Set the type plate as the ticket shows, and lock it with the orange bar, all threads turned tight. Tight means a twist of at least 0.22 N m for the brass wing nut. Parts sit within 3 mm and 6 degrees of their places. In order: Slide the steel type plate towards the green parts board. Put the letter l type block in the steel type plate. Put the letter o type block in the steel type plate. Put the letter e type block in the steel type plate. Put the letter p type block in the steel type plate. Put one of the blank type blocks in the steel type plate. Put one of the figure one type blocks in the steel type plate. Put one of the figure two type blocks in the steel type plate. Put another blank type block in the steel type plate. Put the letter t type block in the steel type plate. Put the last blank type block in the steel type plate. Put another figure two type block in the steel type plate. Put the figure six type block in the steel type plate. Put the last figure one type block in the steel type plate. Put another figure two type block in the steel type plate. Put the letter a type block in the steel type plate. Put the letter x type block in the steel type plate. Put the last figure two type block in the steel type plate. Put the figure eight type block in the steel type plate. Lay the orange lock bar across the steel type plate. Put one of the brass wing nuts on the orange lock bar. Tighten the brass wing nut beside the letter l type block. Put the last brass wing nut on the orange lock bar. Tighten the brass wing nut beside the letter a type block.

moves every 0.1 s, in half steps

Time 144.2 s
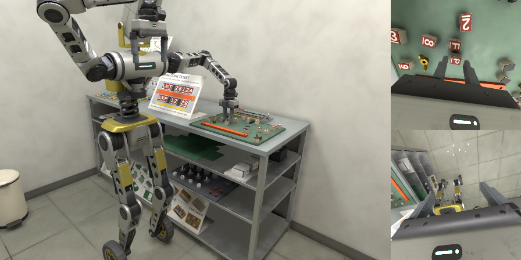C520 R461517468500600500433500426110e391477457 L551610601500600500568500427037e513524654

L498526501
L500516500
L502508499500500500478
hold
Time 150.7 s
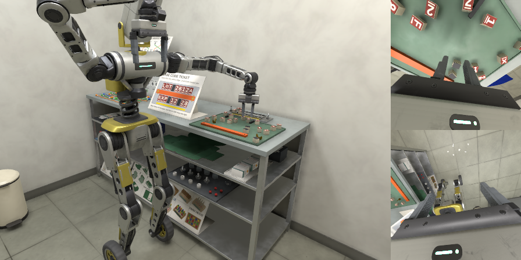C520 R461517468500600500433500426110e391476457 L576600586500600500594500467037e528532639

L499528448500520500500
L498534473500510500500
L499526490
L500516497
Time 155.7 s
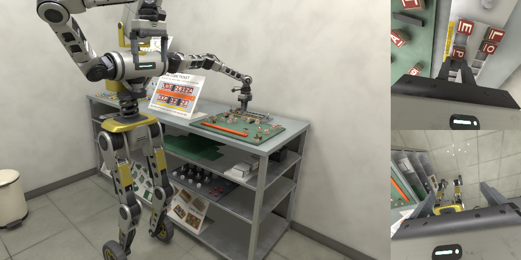C520 R461517468500600500433500426110e391476457 L585612655499600500564500577025e519528649

L500512500
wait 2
L500504500500500500500
hold
L500504500500500500510
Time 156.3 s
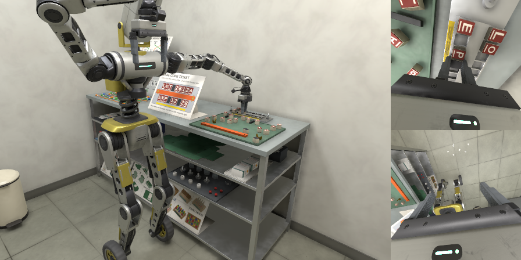C520 R461517468500600500433500426110e391476457 L585612655500600500564500577025e519528649

L500504500500500500509
hold
hold
L500496500
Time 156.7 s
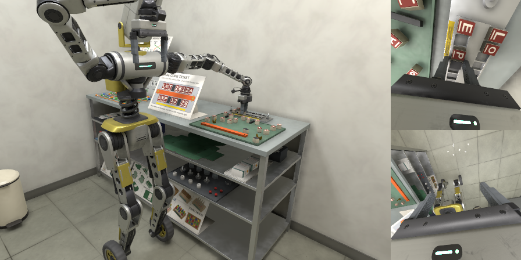C520 R461517468500600500433500426110e391476457 L585613655500600500564500577034e519528649

L500480500
L502462496500504500500
L506444479500520500503
L511438458500538500500
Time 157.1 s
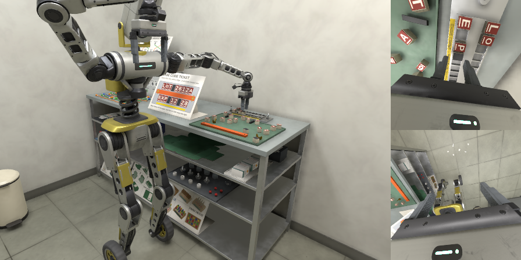C520 R461517468500600500433500426110e391476457 L586604652500600500571500570037e517526651

L517452432500558500500
L523472408500574500500
L528488398500582500500
L528498398500582500500
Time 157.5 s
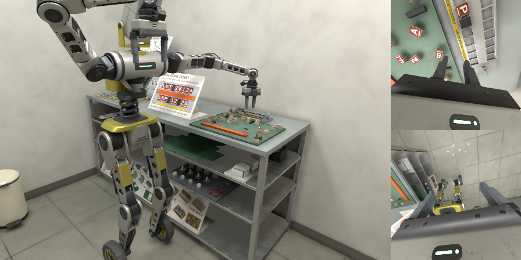C520 R461517468500600500433500426110e391476457 L590598635500600500595500530037e520527648

L527504397500582500500
L527506397500580500500e540516454
L524514409500568500500e539512453
L519524428500552500500
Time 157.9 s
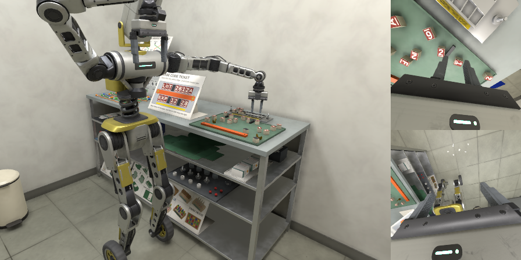C520 R461517468500600500433500426110e391476457 L596600612500600500595500469037e529531638

L512530453500532500500
L507532475500514500500
L503526492500504500500
L500516497
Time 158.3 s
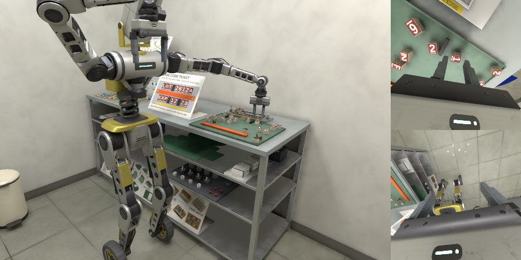C520 R461517468500600500433500426110e391476457 L597606607500600500591500459037e532534633

L500506500
L500502500
hold
hold
L499514498
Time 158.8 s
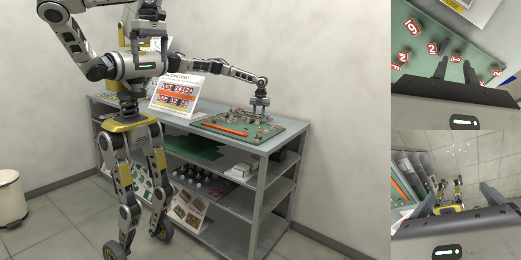C520 R461517468500600500433500426110e391476457 L597607607500600500591500459037e532534633

L499526498
L499530498
L500524500
L500516500
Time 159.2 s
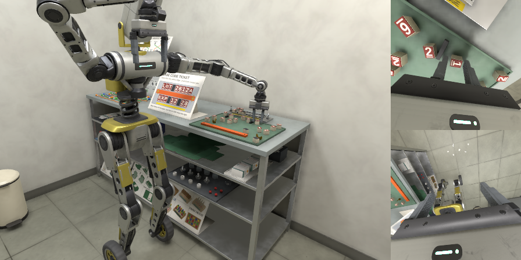C520 R461517468500600500433500426110e391476457 L597612607500600500591500459037e532536631

L502508499499500498478
hold
hold
hold
L500498500
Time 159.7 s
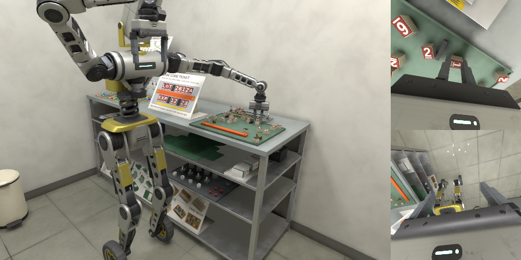C520 R461517468500600500433500426110e391476457 L597613607500600500591500459025e532536631

L498482501
L500460503500498500500
L499436511500486500500
L496426525500472500500
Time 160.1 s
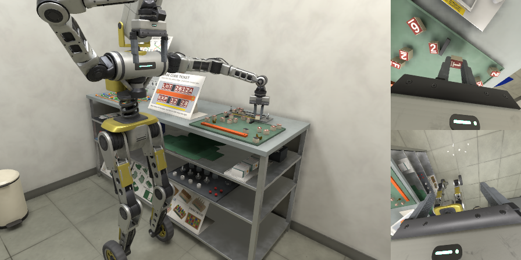C520 R461517468500600500433500426110e391476457 L597603609501600500594499466025e531534634

L489436557500448500500
L485456585498428501500
L482478598498418501500
L484494597501416502500
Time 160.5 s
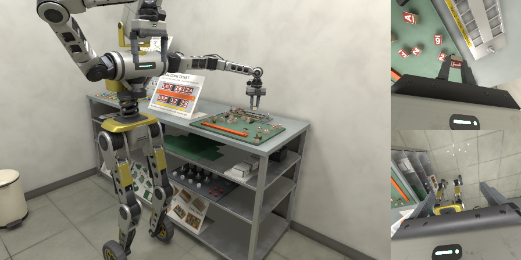C520 R461517468500600500433500426110e391476457 L594595624501600499599499510025e525529643

L482502598501416502500
L484506600500418500500
L486518590500430500500
L487530573500444500500
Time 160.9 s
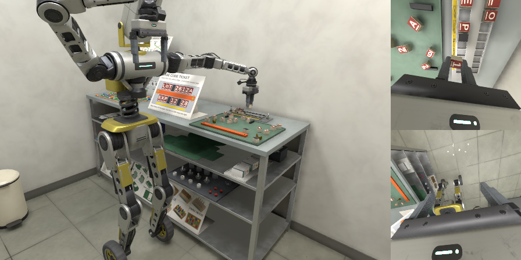C520 R461517468500600500433500426110e391476457 L590598646500600500574500567025e520527648

L491536548500464500500
L497534524500482500500
L499526508
L500516503502498499500
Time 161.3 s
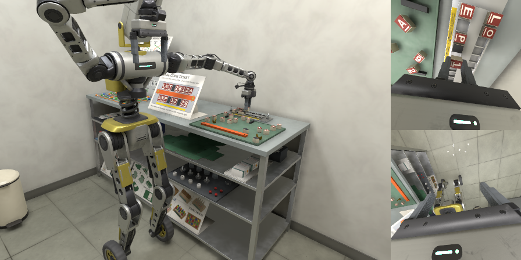C520 R461517468500600500433500426110e391476457 L590604651500600500564500576025e521528648

L500508500
hold
hold
hold
L500510500
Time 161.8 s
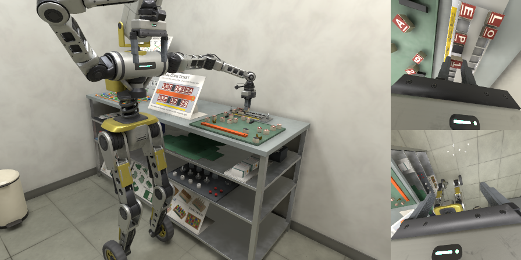C520 R461517468500600500433500426110e391476457 L590605651501600500564499577025e521528648

L499520498
L499524498
L500522500
L498520501
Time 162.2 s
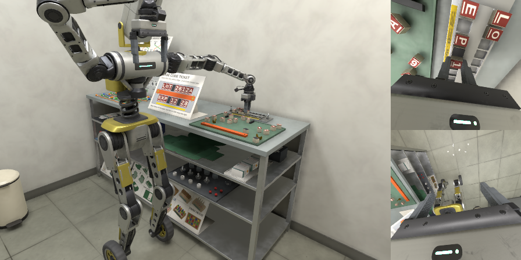C520 R461517468500600500433500426110e391476457 L589610651501600500564499577025e522530646

L500518500
L500514500
L500512500
hold
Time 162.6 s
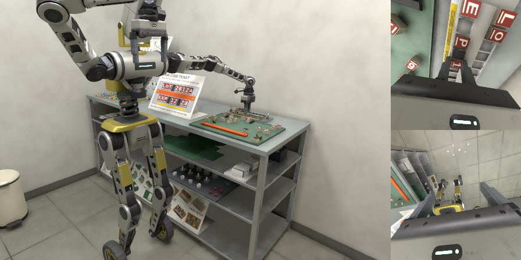C520 R461517468500600500433500426110e391476457 L589612651501600500564499577025e522530646

hold
hold
L500506500498500501510
L500506500500500500509
hold
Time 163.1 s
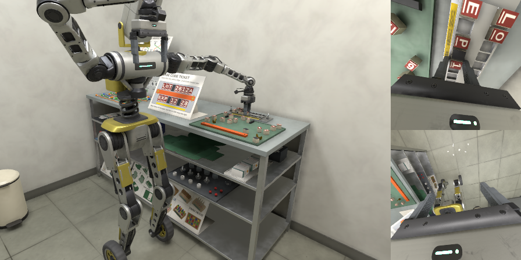C520 R461517468500600500433500426110e391476457 L589613651501600500564500577034e523531645

hold
L500490500
L500470500
L499454496500516500500
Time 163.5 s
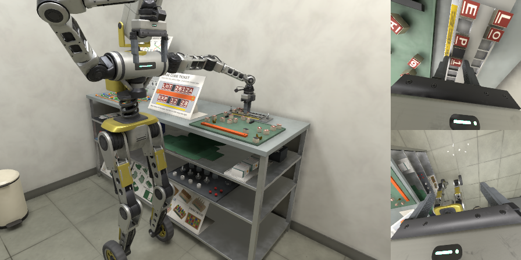C520 R461517468500600500433500426110e391476457 L589609651501600500565499576034e522530646

L498450489500544500503
L497456476500570500500
L497466466501584502500
L495476461501590502500
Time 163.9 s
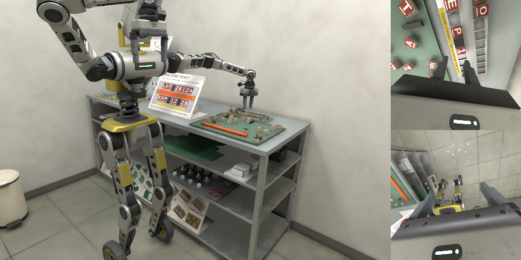C520 R461517468500600500433500426110e391476457 L589600645501600500595499533037e519527649

L496484459500592500500
L496490459500592500500
L496496459500592500500
L496498459498594501500
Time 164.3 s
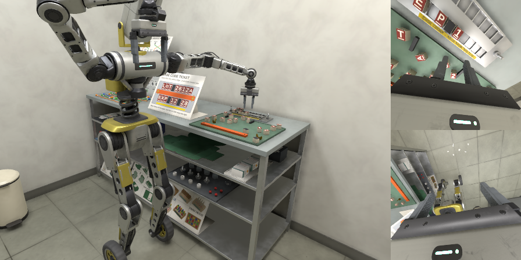C520 R461517468500600500433500426110e391476457 L588598636501600500594499465037e518526650

L493500458498594501500
L493502458500592500500
L494502457500592500500
L496504456500592500500
